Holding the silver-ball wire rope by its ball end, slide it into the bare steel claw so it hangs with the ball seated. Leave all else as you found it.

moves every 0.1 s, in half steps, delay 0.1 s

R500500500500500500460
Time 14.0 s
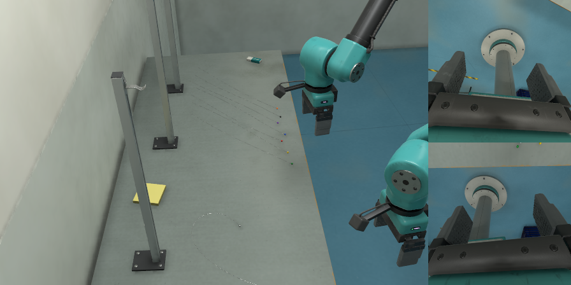C538 R553684506499600501483499598094 L575689405499600500483500599094

R494504493500496500460
R484508482500488500460
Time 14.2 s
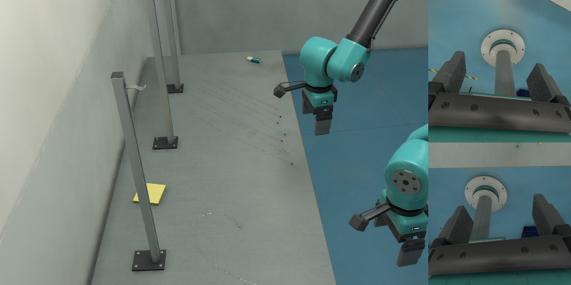C538 R552685505499600500481499598083 L575689405499600500483500599094

R463518463500474500460
R441528443500458500460
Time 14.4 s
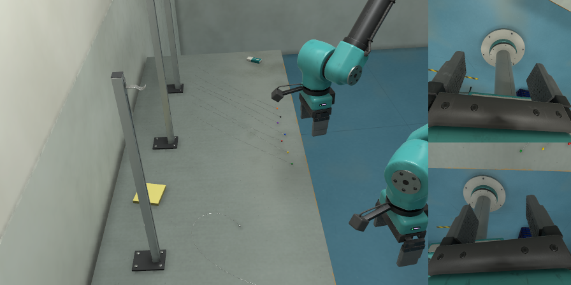C538 R548686502499600500472499596065 L575689405499600500483500599094

R427536430500448500460
R425538430500446500467
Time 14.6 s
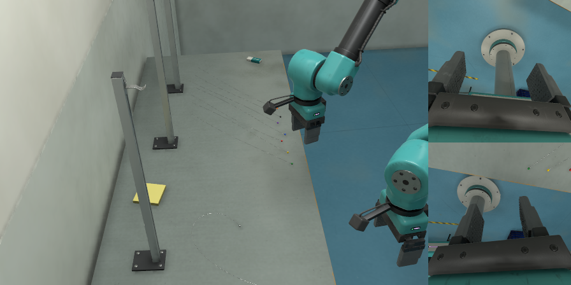C538 R540690494500600500454499589047 L575689405499600500483500599094

R426540428500444500500
R428542429499442502500
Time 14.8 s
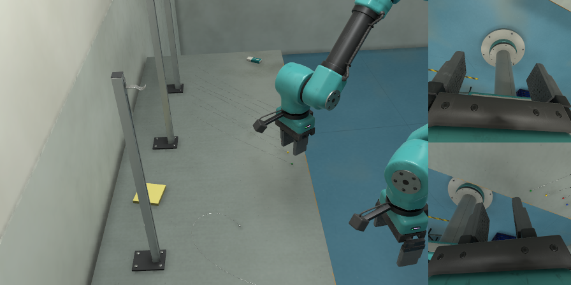C538 R532695486500600501436500577029 L575689405499600500483500599094

R428546429499438502500
R428546429500436500500
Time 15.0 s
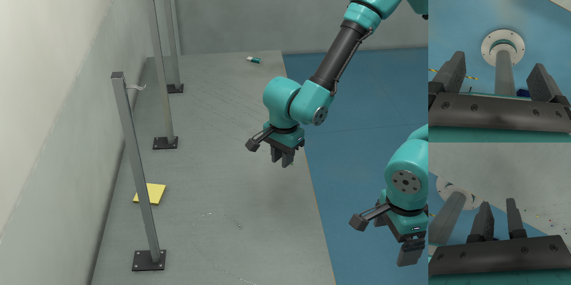C538 R524700478500600500420500560023 L575689405499600500483500599094

R429548431500436500500
R429552431499432502500
